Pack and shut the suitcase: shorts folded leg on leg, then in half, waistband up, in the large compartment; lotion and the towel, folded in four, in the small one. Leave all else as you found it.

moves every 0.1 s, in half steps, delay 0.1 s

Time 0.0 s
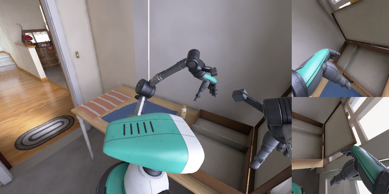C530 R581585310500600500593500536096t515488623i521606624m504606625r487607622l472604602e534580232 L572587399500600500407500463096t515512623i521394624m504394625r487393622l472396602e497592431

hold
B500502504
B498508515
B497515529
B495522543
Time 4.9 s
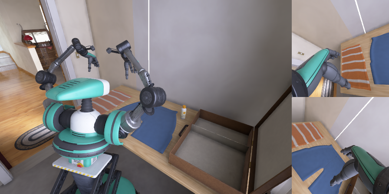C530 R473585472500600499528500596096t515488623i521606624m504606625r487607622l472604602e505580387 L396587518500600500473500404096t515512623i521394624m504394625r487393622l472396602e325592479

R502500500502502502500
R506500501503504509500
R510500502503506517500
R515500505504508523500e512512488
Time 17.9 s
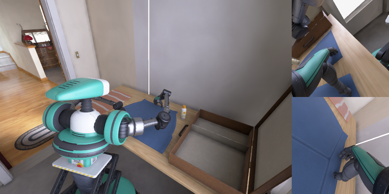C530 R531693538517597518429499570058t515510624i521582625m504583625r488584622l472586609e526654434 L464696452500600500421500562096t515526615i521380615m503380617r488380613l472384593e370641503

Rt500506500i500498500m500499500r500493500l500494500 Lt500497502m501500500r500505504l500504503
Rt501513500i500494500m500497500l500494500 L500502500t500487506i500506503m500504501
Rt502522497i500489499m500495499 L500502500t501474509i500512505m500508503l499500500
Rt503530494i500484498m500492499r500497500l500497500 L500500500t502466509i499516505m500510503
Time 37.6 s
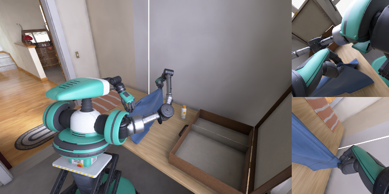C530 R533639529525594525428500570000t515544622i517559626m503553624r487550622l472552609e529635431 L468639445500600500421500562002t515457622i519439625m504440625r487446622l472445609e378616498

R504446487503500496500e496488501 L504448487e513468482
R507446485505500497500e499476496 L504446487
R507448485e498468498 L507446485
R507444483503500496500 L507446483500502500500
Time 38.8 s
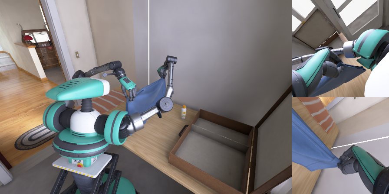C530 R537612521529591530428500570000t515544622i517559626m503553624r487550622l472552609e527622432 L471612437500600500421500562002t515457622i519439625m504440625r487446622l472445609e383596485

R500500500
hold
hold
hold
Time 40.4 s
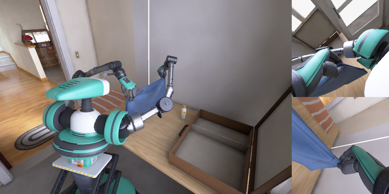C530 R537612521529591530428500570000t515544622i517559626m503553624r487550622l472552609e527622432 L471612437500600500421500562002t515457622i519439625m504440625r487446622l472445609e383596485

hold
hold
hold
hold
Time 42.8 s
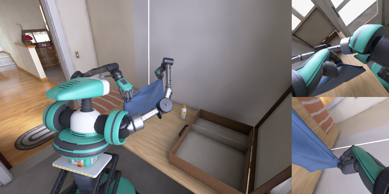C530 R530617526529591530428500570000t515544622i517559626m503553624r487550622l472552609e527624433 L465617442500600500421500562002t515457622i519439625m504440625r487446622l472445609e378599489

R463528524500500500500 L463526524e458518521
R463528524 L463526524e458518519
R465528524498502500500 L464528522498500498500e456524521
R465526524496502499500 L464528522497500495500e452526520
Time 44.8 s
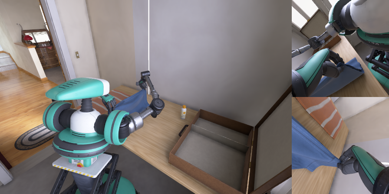C530 R495654551536591521432511573000t515544622i517559626m503553624r487550622l472552609e516637450 L430655467516598488423520560001t516458623i524441626m504441625r487446622l472445609e327636498

R471536523499502496500 L470536521495502493500r500501499e456528476
R470534521499502496500 L470536523495500493500m501510496
R470536521496502497500 L470536523495500495500i496520492
R471536523 L470536523495500495500
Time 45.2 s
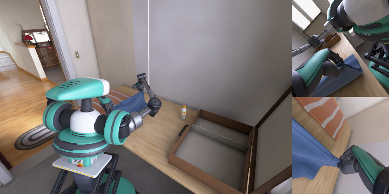C530 R489662556539590518434514574000t515544622i517559626m503553624r487550622l472552609e512638454 L423663472521596484424527560001t517457623i524440626m504441625r487447621l472446609e317642493

R471538523498502498500 L471536523495500493500i496521491r500501500
R472538521499502496500 L471538523493500493500m500511495
R472536521499502496500 L470538523493500493500t503471484
R472536521496502497500 L470538523494500491500
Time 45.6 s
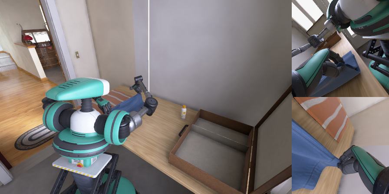C530 R482671561541590516435517574000t515544622i517559626m503553624r487550622l472552609e506640459 L417671477526594479426533558001t517457623i525441626m504441625r487447621l472446609e309647487

R470538523496502497500 L472536521494500491500l500501500
R470538523499502496500 L472538521493500493500
R472538521499502496500 L471538523493500493500
R472538521 L471538523494500491500
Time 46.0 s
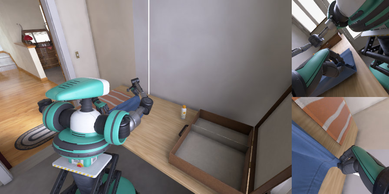C530 R476679566544589513437520575000t515544622i517559626m503553624r487550622l472552609e498642464 L411680482532591474428541556001t516457623i526442626m504442625r487447621l472446609e304650481

R472538521498502498500 L471538523494500491500
R474536520497502495500 L472538521495500493500e488502486
R479526517 L479528517495500495500e493500493
R486516510 L486516510497500495500
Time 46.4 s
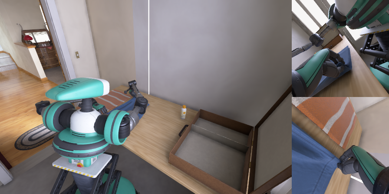C530 R470687571546588510438523575000t515544622i516559626m503553624r487550622l472552609e489644468 L405688487538588470431548554000t516457623i526442626m504442625r487448621l472446609e301652477

L495508503
R500500500500500500500
R500498500
hold
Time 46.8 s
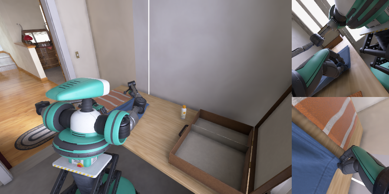C530 R469689571546588510438523575000t515544622i516559626m503553624r487550622l472552609e486645469 L404689488539587469432550554000t516457623i526442626m504442625r487448621l472446609e300652476

hold
Rt504527486i503478491m501494497 Lt503472486i494519492m501510496
Rt503517493i503483494m501497499r500503500l500502500 Lt502482492i494514495m501507497r500499500l500498500
Rt501499500i504493498m500503501r500508500l500505500 Lt500500499i496504498m500502499r500495500l500495500
Rt500491502i503499499m500506501l501507500 Lt500508502i498500500m500499500r500493500l500495500
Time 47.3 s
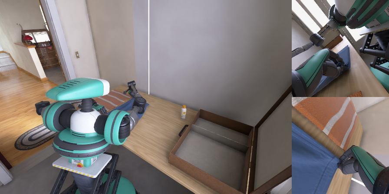C530 R469689572546588510438523575000t515544623i517559626m504553624r487550622l472553609e486645470 L404689488539587469432550554001t515457623i523441626m504442626r487447621l472446609e300652476

R500500500t498490502i502499499m500506501r500506500l501506500 L498498500t501508502i499500500l500494500
Rt499492501i502501499r500503500l500505500 Lt501507501i500499500
Rt500494500i502503500m500503500r500504500l500505500 Lt501506500i500497499m500497500r500496500l500495500
R498498500t500497500i500503500m500503500r500504500l500504500 L500500500t500503500l500496500
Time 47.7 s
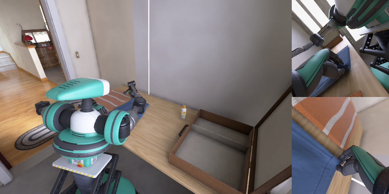C530 R469689572546588510438523575011t515534625i521559625m504560625r487559622l473560609e486645470 L404689488539587469432550554010t515466625i521441626m504441626r487441621l472439609e300652476

Rt500499500l500503500 Lt500501500
hold
R500500500t500498500i500504500m500503500r500504500l500504500 Lt500503500i500497501m500496500r500497500l500497500
Rr500503500l500503500 L498498500
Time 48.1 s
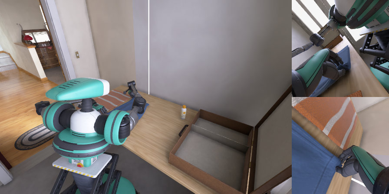C530 R469689572546588510438523575017t515531624i521562625m504563625r487563622l473565609e485644470 L404689488539587469432550554016t515469624i521438625m504438625r487437621l472435609e300652476

R498500502t500498500 Lt500502500
Li500499500
Rt500496500i500503500m500503500r500503500l500503500 Lt500503500i500496500m500497500r501497500l500497500
L500498502
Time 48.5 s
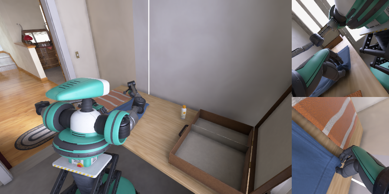C530 R469689572546588510438523575022t515529624i521566625m504565625r487566622l473568609e485644470 L403689488539587469432550554022t515472624i521435626m504434625r487434621l472433609e300652476

Rt500496500i500503500m500504500r500504500l500504500 L498498502t500503500r500497500l500497500
R498498500t500496500i500504500m500504500r500504500l500504500 L498498502t500504500i500496500m500496500r500496500l500495500
R498496502l500504500 L498496502i500497500m500497500l500497500
R496492501t500495500i500505500m500505500r500505500l500505500 L495492503t500506500i500495500m500494500r500494500l500495500
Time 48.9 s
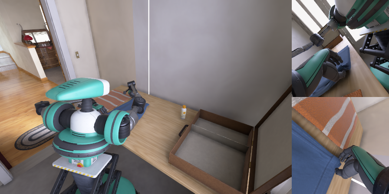C530 R469689572546588510438523575032t515524624i521570625m504570625r487571622l473573609e485644470 L403689488539587469432550554031t515476625i521430626m504430625r488430621l472427609e300652476

R496486501i500503500m500503500r500503500l500503500 L493488505t500503500i500498500m500498500r500498500l500498500
R495478503t500494500i500506500m500506500r500506500l500505500 L491480506t500506500i500494500m500494500r500494500l500494500
R495470503t500497500i500503500m500503500r500503500l500503500 L490474508t500502500i500498500m500498500r500498500l500497500
R494462501t501494500i500506500m500506500r500506500l500506500 L488468508t500507500i500493500m500493500r500493500l500493500
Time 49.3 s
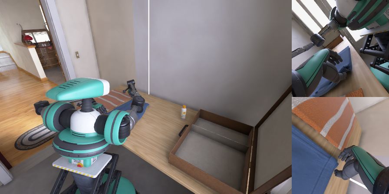C530 R468686573546588510438523575043t514518624i521576625m504576625r487576622l472578610e483643471 L401686490539587469432550554042t515482625i521425626m504424626r488424621l472422610e299651475

R494460501t501497500i500502500m500503500r500503500l500503500 L488464508t500502500i500498500m500498500r500498500l500498500
R496456499t500493500i500506500m500506500r500507500l500506500 L488460508t501507500i500493500m500494500r500493500l500494500
R500452490500504502500t500497500i500503500m501502500r500503500l500502500e513474496 L490456512502496502500t501502500i500498500m500498500r500498500l500498500
R506444475503510509500t500493500i500507500m501506500r500506500l501504500 L495448519503488509500t500507500i500493500m500493500r500493500l500494499
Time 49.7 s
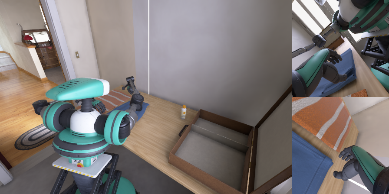C530 R467677573546588510438523575054t515512625i521581625m504581625r487582622l472585610e481639471 L399678492539587470432550553053t515487625i521419626m504419626r488418622l472416610e298649475

R515440460504516513500t500497500i500503500m500503500r500502500l500502500 L502440523504480513500t500503500i500498500m500497500r500498500l501498500
R519442453503520515500t500494500i500505500m500506500r500505500l500505499 L508440526507476516500t500506500i500494500m500494500r500494500l501497500
R519446449503522515500t500497500m500503500r500503500 L510444526507474516500i500497500m500497500r500497500l500497500e501474504
R517450448505522515500t500496500i500504500m500504500r500505500l500505499 L510448524507474516500t500505500i500495500m500495500r500495500l500497499
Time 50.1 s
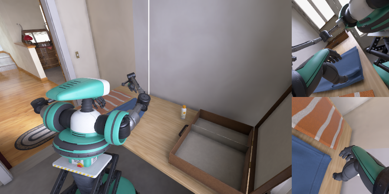C530 R469665564539592508446516583065t515507625i521587625m504587625r487587622l472589609e493636467 L399666498534592479420540544064t515492625i521414626m504413626r488413622l473412609e298645475

R517452448505522515500t500496500i500503500m500504500l500502499 L510450524507474516500t500504500i500496500m500496500r500496500l500496499
R519456449503522517500i500503500r500503500l500503499 L512450524507474516500t500504500l500496499
R519454451503522517500t500497500i500503500m500503500r500503500l500503499 L512450526507474516500t500503500i500497500m500497500r500497500l499494498
R517452448503522515500t500498500 L512450524507474517500
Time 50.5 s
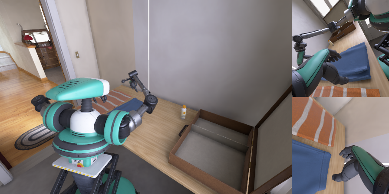C530 R473654553529596506459506591074t515503625i521591625m504591625r487591622l472593608e506635459 L401655504526596490408528528073t515497625i521409626m504409626r487409622l473408608e299641477

R517456452503518515500t500498500i500502500m500502500 L510454522505476515500t500502500r500498500
R512468466502514511500 L507466516504484511500
R507484481501508506500 L505482509503490507500
R501492494 L501494504
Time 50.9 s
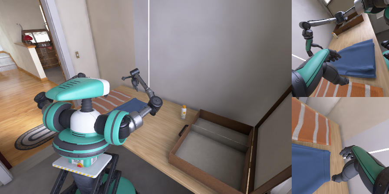C530 R475647544520598506471500596078t515500625i521593625m504593625r487593622l472595607e513634453 L403646508517598497403518515077t515500625i521407626m504407626r487406622l472405607e303637482

hold
hold
hold
R500504490500506502500 L507502505500494500500
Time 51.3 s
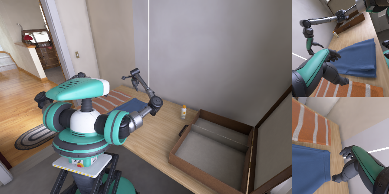C530 R475646544520598506471500596078t515500625i521593625m504593625r487593622l472595607e514634453 L403646509517599497402517514077t515500625i521407626m504407626r487406622l472405607e304636482

R500508480499510504500 L516508513498488502500
R502512468499514508500 L524514523497480504500
R501516460498518510500e528508470 L530516528497474506500
R502518456500522510500 L533518530497472506500e519490518
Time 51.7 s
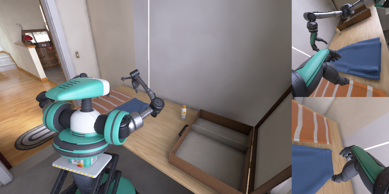C530 R475648539516599504479499598078t515500625i521593625m504593625r487593622l472595607e516636450 L407648512515599498401515502077t515500625i521407626m504407626r487406622l472405607e305637484

R502520454498522510500 L533518530497472506500
R500520453498520512500 L533518530497472506500t500497501i500499500m500501500
R500522455498520512500 L533522530497470506500t500499500m500499500
R500524455498520512500 L535524531497470506500t500497500m500501500
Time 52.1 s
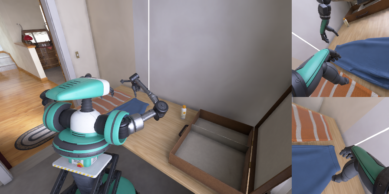C530 R475653529508600502495498600078t515500625i521593625m504593625r487593622l472595607e522638443 L414653519511599497402510481076t515499625i521407626m504408626r487406622l472405607e310635488

R498526455498520512500 L535526531497472506500t500491500i500503500m500503499
R496528455498522510500 L535528531497472506500t501484500i500507500m500505499
R494532454498520510500 L535534531495470505500t500504499i500498499m500499500
R489542457500518510500t500504500i500497500m500499500 L538542527495472503500i500497499
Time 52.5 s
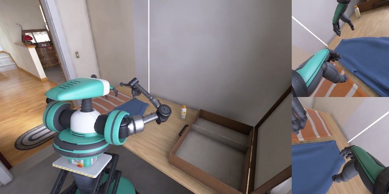C530 R474659519500600501511499599078t515500625i521593625m504593625r487593622l472595607e526641437 L422659526507600496409505460061t516487625i521411626m504411625r487406622l472405607e317635493

R485550461501518508500t500501500i500499500 L540550525498474502500t500509499i500499499m500499500r500502500l500502501
R480556464499516506500t500503500i500498500 L539558523498476502500t500504500i500501500m500499500r500501500l500501500
R480560466499512506500t500499500i500501500r500499500l500499500e508516479 L537562521498478502500t500501500e534508516
R483564473501510504500e508516477 L534564516498482502500
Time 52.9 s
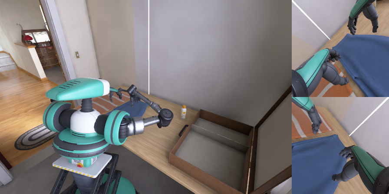C530 R470670510494600501523500597074t515503625i521591625m504593625r487593622l472594607e529646431 L430671532506600494418502443075t515498624i521409625m504408625r487407622l472408608e325636497

R488564478501508504500 L527562509500488502500
R491548484502504502500l500499501 L518550501500494500500
R495530493 L508532499
R496514497l500499500 L502514500500498498500
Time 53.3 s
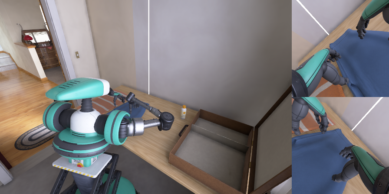C530 R468682506492600503528499596076t515502625i521592625m504592625r487592622l472593608e530650427 L435683533506600494423501437075t515498624i521408625m504408625r487407622l473410609e331639500

Rl500501500
hold
Rl501500500
R502500500l501500500 L500500498
R502508498 L503508496
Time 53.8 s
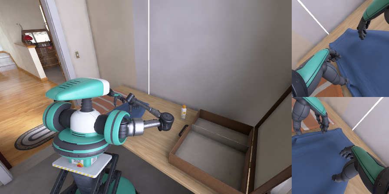C530 R468683506492600503528499596076t515502625i521592625m504592625r487592622l473593608e530650426 L435684533507600494423501436075t515498624i521408625m504408625r487407622l473410609e331640500

R502516498l500501500 L505516495
R502524498 L507524493
R502526500 L507526493
R500526498 L507524497
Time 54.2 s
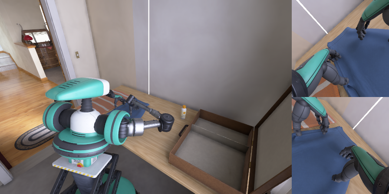C530 R468687506492600503528499596076t515502625i521592625m504592625r487592622l473593608e530651425 L437688532507600494423501436075t515498624i521408625m504408625r487407622l473410609e331642500

R500522498 L502520498
R498516500 L500516498
R500512500 L500512498
R500508500 L500510500
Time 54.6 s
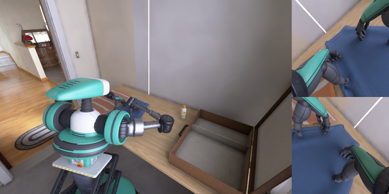C530 R468692506492600503528499596076t515501625i521592625m504592625r487592622l473593608e530653424 L437692532507600494423501436075t515498624i521408625m504408625r487407622l473410609e332644500

R500508500 L500508500
R500508500 Lm500501500
Rt500501500
Lm501501500
hold
Rt501501500
hold
R500508500500500500500t501502500 Lt501499501m500501501
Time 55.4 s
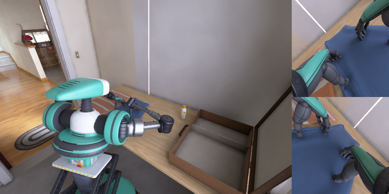C530 R468692506492600504528498596076t515501624i521592625m504592625r487592622l473593608e530654424 L437693532507600494423502436075t515499624i521408625m504408625r487407622l473410609e332644500

L498506500500500500500
R500508498500500500500t500505500i500498500m500499500r500496500l499497501 Lt500496500i500502500r500505500l500501500
Rt501514500i499493500m500496500r500494500l499495501 L500508500500500500500t500488500i500506501m500503500r500506500l500502500
Rt501522500i499489500m500493500 Lt501477499i500511500m500507499
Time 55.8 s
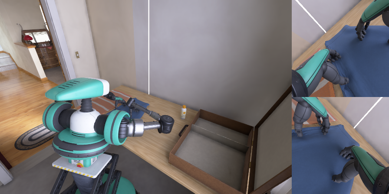C530 R468692506493600505528497596075t515502624i521591625m504592625r487590622l473590609e530654424 L437692532507600495423502436074t515497625i521410625m504408626r487410622l473412610e332644500

Rt501521499i500490500m500492500r500495500l500498500 Lt501472498i500513500m500509500r500503500l499499499
Rt500513499m500492500r500494500l500498499 Lt501478497i500511499m500509499r500505500l499501499
Ri500496500m500492500r500492500l499495499 Lt501488498i500509499m500510500r500510500l499506499
Rt500502500i500497500m500492500r500492500l499494499 Lt500497499i500506499m500511499r500512500l499509498
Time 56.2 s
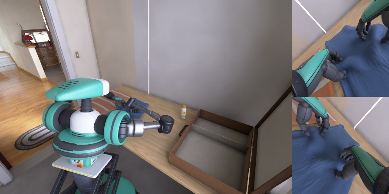C530 R468692506492600505528497596049t516519624i521580625m504586625r487583622l473583610e530654424 L437693532507600495423502436038t516473623i521424625m504416625r488416622l473418611e332645500

Rt499500500r500493500l500495499 L498506500t500502501i500503500m500508500r500510500
Lr500506500l499503499
Rt500497500i500502500m500498500r500501500l500502500 Lt499506501i500497500m500501500r500499500l500498501
Rt500493501i500505500m500501501r500507500l500506501 Lt499513501i500491500m500496500r500492500l500492501
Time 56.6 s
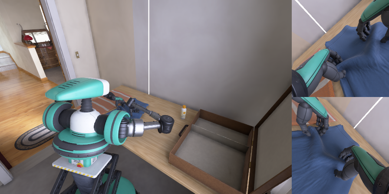C530 R468692506492600505528497596047t516518624i521578625m504582625r487575622l473577609e530654424 L437693532507600495423503436033t516473623i521427625m504422625r488427622l472426609e332645500

Rt499490501i500507500m500503501r500510500l500507500 Lt499518501i500488500m500492500r500487500l501491500
Rt499490501i500506500m500504501l500508499 Lt499517501m500492501r500489500l500490499
Rt499490500m500504500l500504499 Lt500515500m500494501
Rt499492500l500503500 Lt500512500m500496501r500498500l500497500
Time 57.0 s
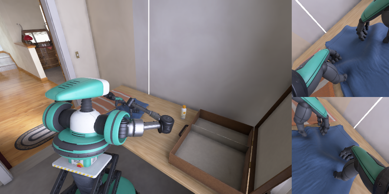C530 R468692506492600505528497596058t515512625i521585625m504584625r487585622l472586609e530654424 L437693532507600495423502436057t515488624i521416625m504416625r488415622l473414609e332645500

Rt500493500m499503500 Lt500509500l500499500
Rt500499500i500498500m500500501r500498500l500499500 Lt500501500i500501500m500499500r500503500l500503500
Rt500506500m500499500r500494500l500494500 Lt500491500i500504500m500501500r500507500l500507500
Rt500514499i500494500m500497500 Lt501482499i500508500m500504500
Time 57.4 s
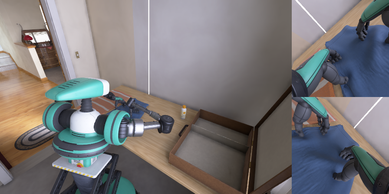C530 R468692506492600505528498596062t515508624i521585625m504585625r487585622l473586609e530654424 L437693532507600495423502436064t515494624i521416625m504415625r488416622l473414609e332645500

Rt501521498i500492500m500495500 Lt501474498i500511500m500506500
Rt501523497i500490499m500493500r500498500l500498500 Lt501478497i500510499m500507499r500503500l500502500
Ri500492499m500492499r500495500l500496500 Lt501488498i500507499m500507499r500506500l500505500
Rt500506499m500491499r500493500l500493500 Lt500497500i500504500m500507500r500508500l500508500
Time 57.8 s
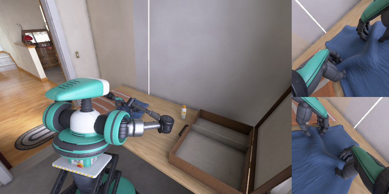C530 R468692506493600505528497596036t516528623i521575625m504582625r487579622l472581609e530654424 L437693532507600495423502436032t516471622i521427625m504420624r488422622l473420609e332645500

Rt500499501m500492500r500493500l500493500 Lt500502501r500507500l500507500
Rt499496501r500494500l500494500 Lt499504501r500505500l500505500
Rt499495501i500501500r500497500l500498500 Lt500505501i500499500r500502500l500501500
Rt499491502i500503501m500499501r500502500l500503500 Lt499508501i500495500m499500500r500496500l500496500
Rt499488502i500506501m500502501r500507500l500508500 Lt499512502i500492501m499498501r500492500l500491500
